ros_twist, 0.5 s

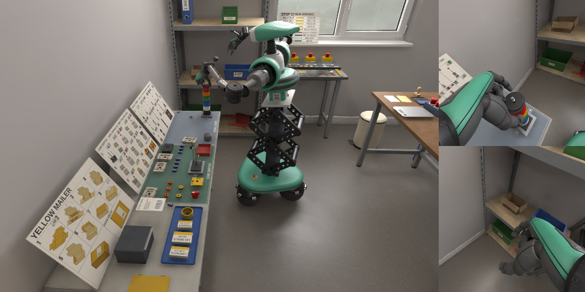R 480 -401 321, 30 24 -92, 62 -78 0, 43, tips 15 7 124, 15 86 126, 6 44 74, -10 40 66, -21 39 60. L 467 163 242, -12 -37 -92, -96 29 1, 39, tips 15 -10 124, 15 -84 125, 7 -44 71, -10 -41 63, -22 -40 57. Base. Camera -272 1862 942, 30 -78 -55, -94 -35 -1

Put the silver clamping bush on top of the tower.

right_twist: {linear: {x: 0.000, y: 0.000, z: 0.000}, angular: {x: 0.00, y: 0.00, z: 0.00}}
right_gripper: {position: 0.042}
right_thumb: {thumb_x: 0.000, thumb_y: 0.000, thumb_z: 0.000}
right_index: {index_x: 0.000, index_y: 0.000, index_z: 0.000}
right_middle: {middle_x: 0.000, middle_y: 0.000, middle_z: 0.000}
right_ring: {ring_x: 0.000, ring_y: 0.000, ring_z: 0.000}
right_little: {little_x: 0.000, little_y: 0.000, little_z: 0.000}
left_twist: {linear: {x: 0.014, y: 0.042, z: 0.012}, angular: {x: 0.00, y: 0.00, z: 0.00}}
left_gripper: {position: 0.041}
left_thumb: {thumb_x: 0.000, thumb_y: 0.000, thumb_z: 0.000}
left_index: {index_x: 0.000, index_y: 0.000, index_z: 0.000}
left_middle: {middle_x: 0.000, middle_y: 0.000, middle_z: 0.002}
left_ring: {ring_x: 0.000, ring_y: 0.001, ring_z: 0.003}
left_little: {little_x: 0.001, little_y: 0.002, little_z: 0.003}
cmd_vel: {linear: {x: 0.000, y: 0.000}, angular: {z: 0.000}}
